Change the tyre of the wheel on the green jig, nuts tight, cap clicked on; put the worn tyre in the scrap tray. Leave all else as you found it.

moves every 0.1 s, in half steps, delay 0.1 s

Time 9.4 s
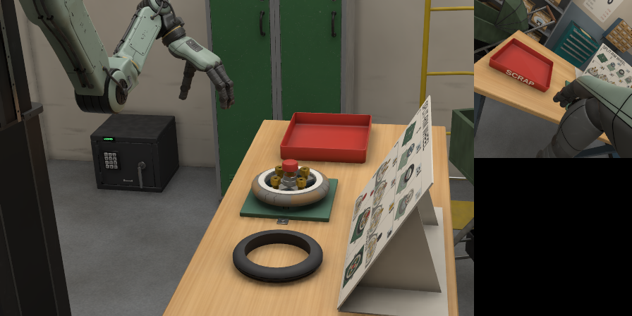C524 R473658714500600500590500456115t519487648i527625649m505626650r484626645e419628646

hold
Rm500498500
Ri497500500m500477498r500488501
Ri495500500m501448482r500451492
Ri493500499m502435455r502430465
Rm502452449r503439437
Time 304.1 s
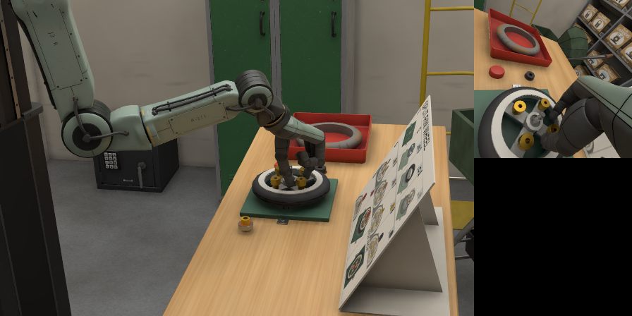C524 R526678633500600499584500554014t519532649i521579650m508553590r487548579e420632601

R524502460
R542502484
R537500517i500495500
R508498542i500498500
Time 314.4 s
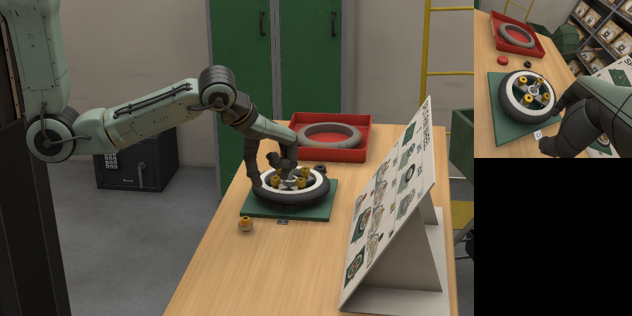C524 R510671613501600500585499553027t519524649i519589650m508552589r487549580e403633599

R457548459500452502500
R467548469498456502500
R483532482498472502500
hold
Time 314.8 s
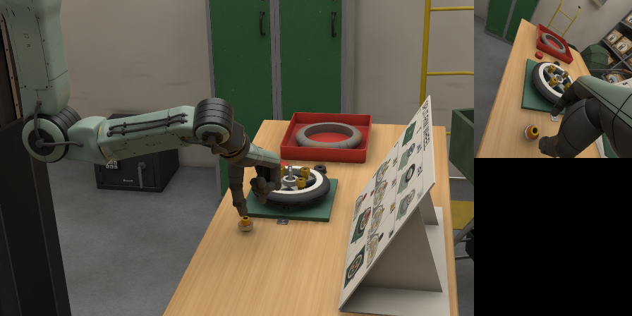C524 R500681604501600500561499579027t519524649i519589650m508552589r487549580e403633599

hold
R500500500500500500500
hold
hold
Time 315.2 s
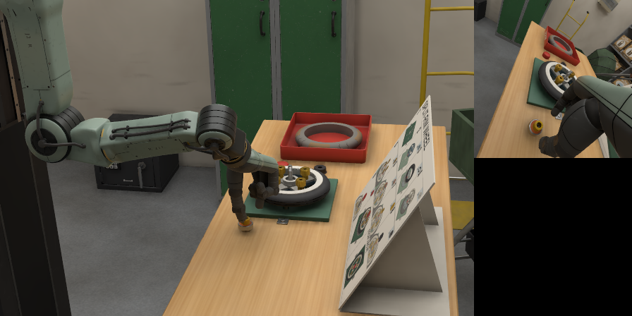C524 R500682603500600500557500582027t519524649i519589650m508552589r487549580e404633599

R493514505
R484528511
R484534511498500502500
R488536508
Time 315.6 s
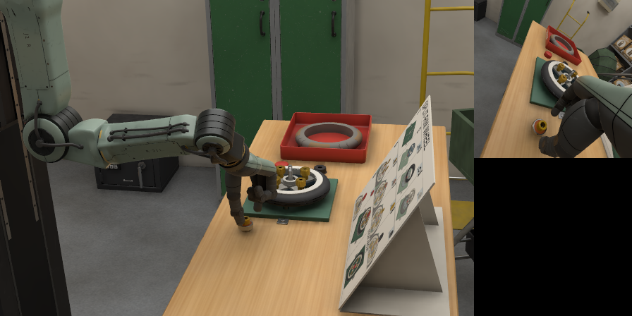C524 R498685604500600500557500582027t519524649i519589650m508552589r487549580e402633599

R495528503
R500518500
R500508500
R500502500
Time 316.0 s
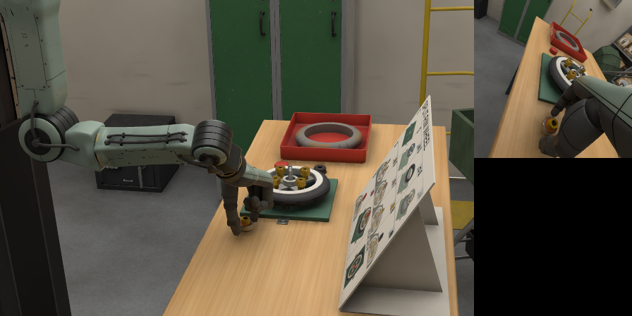C524 R497691605499600499557501582027t519524649i519589650m508552589r487549580e401633600

hold
hold
Rt500504500i500496500
Rt500505500i500495500
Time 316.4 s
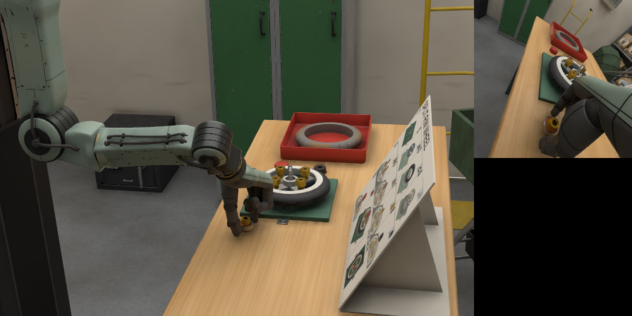C524 R496692605500600499557501582027t519524649i519589650m508552589r487549580e400633600

Rt500505500i500495500
Rt500505500i500494500
Rt500504500i501494500
Rt500504500i501494500
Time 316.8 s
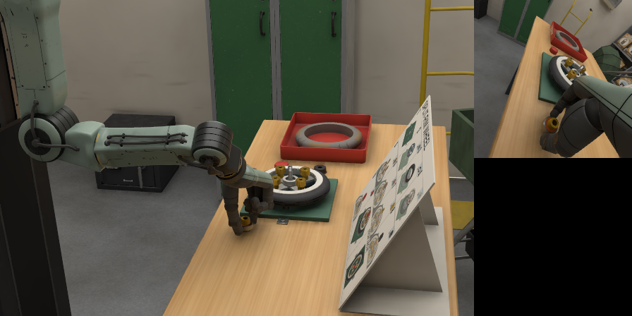C524 R497692605500600499557501582018t519530649i520583650m508552589r487549580e400633600

Rt500505500i500499500
Rt500503499i500496499
Rt501507498i501492498m500500497r500500497
Rt501509497i502488497m500500496r500500496
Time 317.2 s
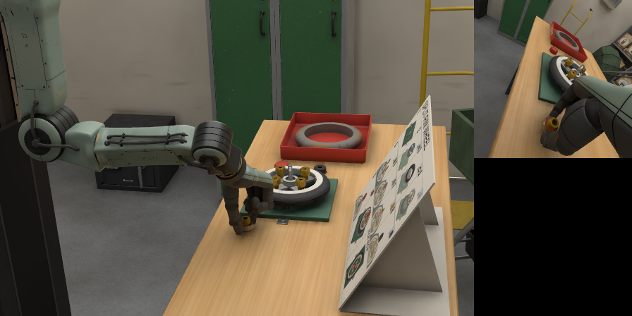C524 R497692605500600499557501582015t519532649i520581650m508552589r487549580e400633600

R502484502
R503456505502498498500t501510498m500500496r500500497
R512432512502492498500i501490498m500500496r500500497
R527420530500488500500r500500497
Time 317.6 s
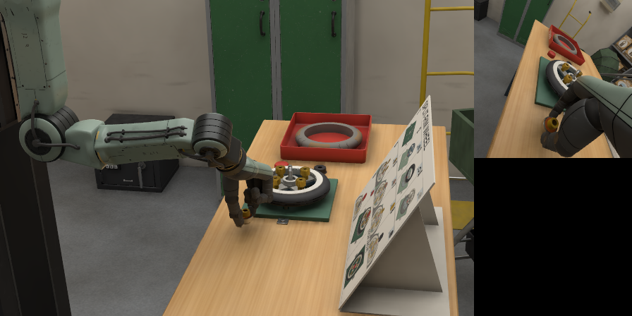C524 R497687606500600500557500582014t520532648i521579650m508552585r487549575e401633600

R540422546500484502500m500500496r500501497
R552432557500482502500m500500496r500501497
R559444564502480500500
R562456571502480500500m500500497r500501497
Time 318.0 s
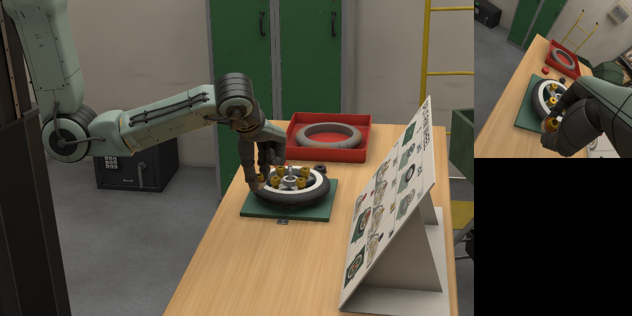C524 R507669616500600499546501589014t520532649i521580650m508552579r487550571e412633597

R563468575502478500500
R567480576502478500500m500501498r500501498
R560498569502478498500
R547520552500480498500m500502499r500501499
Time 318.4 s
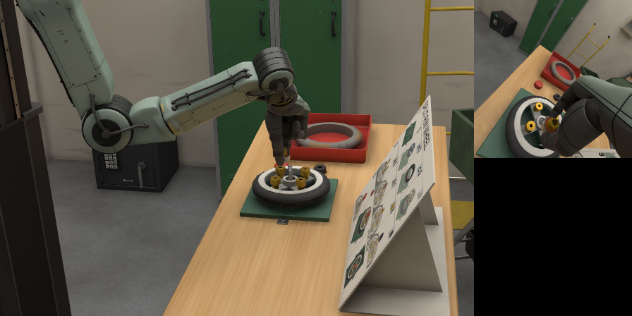C524 R520663633500600500530501595015t520532649i521580650m508553577r487551568e432630599

R528528532500486498500
R510516512502494498500
hold
hold
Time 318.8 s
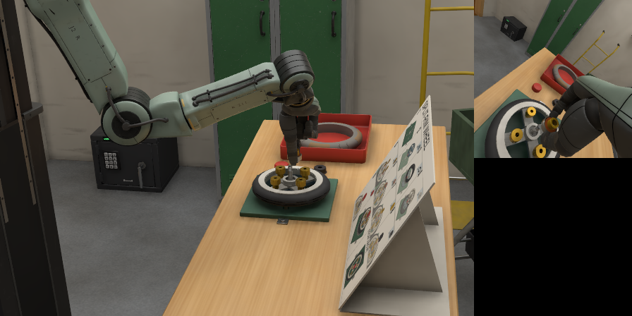C524 R526667639500600500522500598015t520532649i521580650m508554576r487551568e440627601

hold
hold
R493508503
R487514504
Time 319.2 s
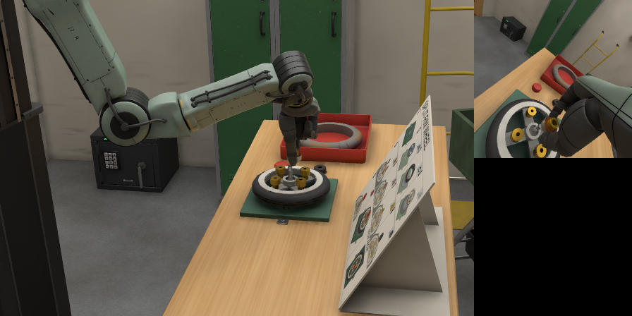C524 R525668639500600500522500598015t520532649i521580650m508554576r487551568e440627601

R487516504
R496514501
hold
hold
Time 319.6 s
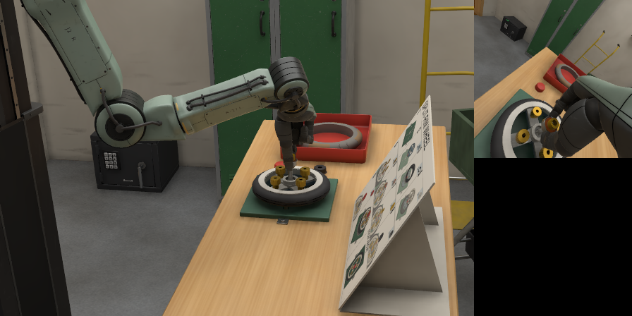C524 R523671639500600500522500598016t520532649i521580650m508554576r487551568e437628601

hold
hold
R500516500
R500532500
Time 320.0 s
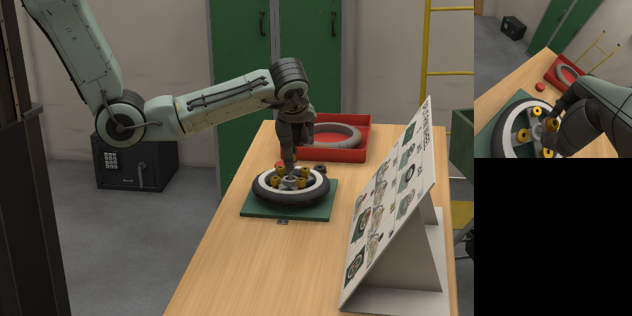C524 R524671639500600500522500598016t520532649i521579650m508554576r487551568e437628601

R500536500
R500532500t501509498i501492498
R500524500t500506499i500495499
R500516500t500505499i500496499m500499502r500499502
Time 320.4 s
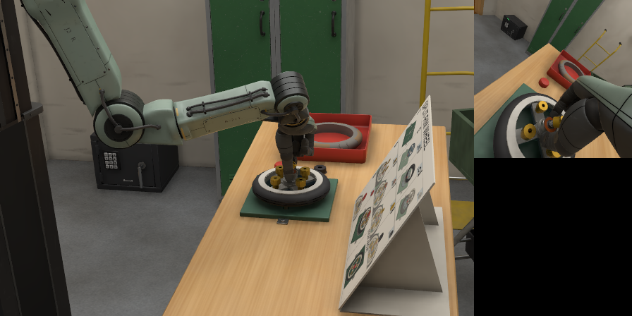C524 R523679639500600500522500598016t520532649i521579650m508554576r487551568e436628601

Rm500499503
R500502500t500505499m500499504r500499503
Rt500506499i501494499
Rt500505499i501495499
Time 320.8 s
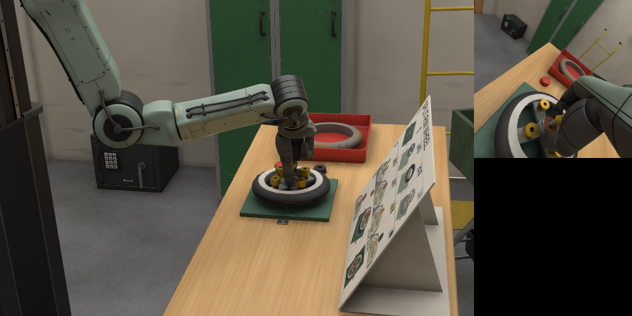C524 R523680639500600500522500598016t520532649i520580650m508553579r487550570e436628601

Rt500504499i500496499
Rt500501500i500499500m500500499
Rt500499500i500501500r500500499
Ri500501500
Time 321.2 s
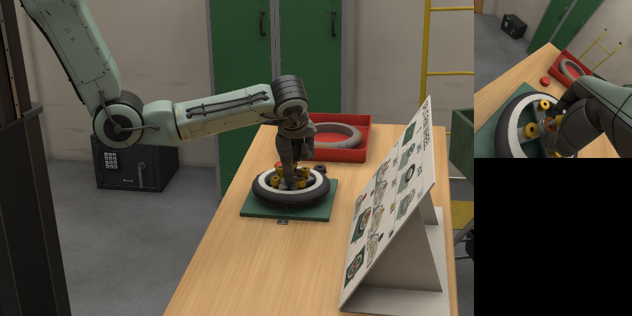C524 R523680639500600500522500598017t520531649i520580650m508553579r487550571e436628601

Rt500499500i500501500
Rt500499500i499501500
Rt500497500i499503500
Rt500495500i499507500m500500502r500499503
Ri500505500m500498505r500499506
Rm500497505r500499507
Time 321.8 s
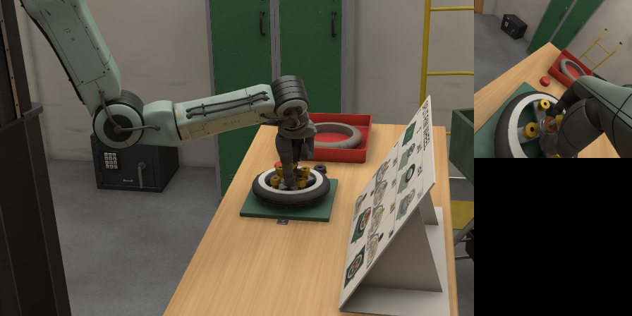C524 R523680639500600500522500598023t520527649i519586650m508553580r487550571e436628601

Rt499499500m500500507r500499506
Ri500499500m500501506
R500496500m500500503r500500502
R500478500m500501502r500500501
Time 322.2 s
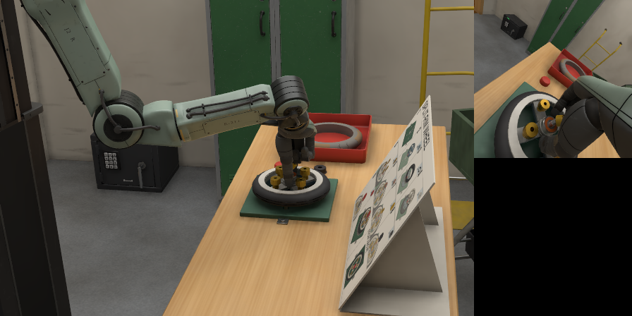C524 R523680639500600500522500598025t519525649i520587650m508552588r487548578e436628601

R500456500m500501501r500500501
R504438503
R506430509500498502500
R524442533500492502500
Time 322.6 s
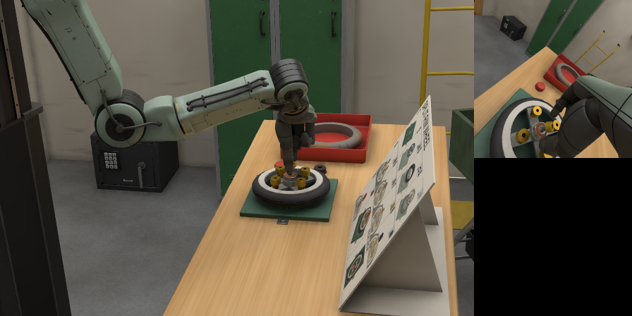C524 R524670640501600500522500598025t519525649i520587650m508552589r487548579e437628601

R544462559500490500500
R551490575500490502500
R554512580500490500500
R552528577500490498500
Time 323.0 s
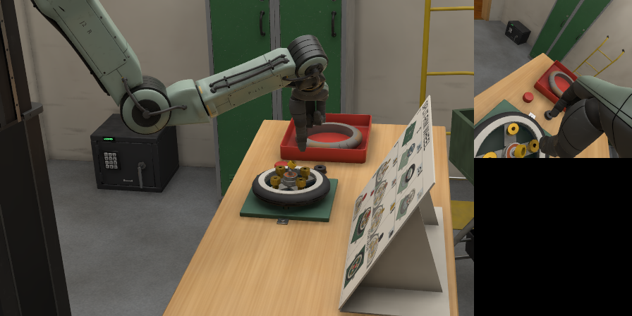C524 R533664653499600500515501599025t519525649i520587650m508552589r487548580e449623606

R548538570500490498500
R541542561502492498500
R536546554502492498500
R532550545502494498500
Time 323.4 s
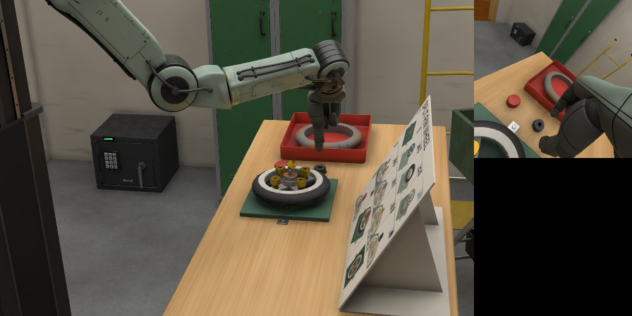C524 R543672668499600499508501600025t519525649i520587650m508552589r487548580e462615614

R524554533500494498500
R514544521
R506522509
R500506500
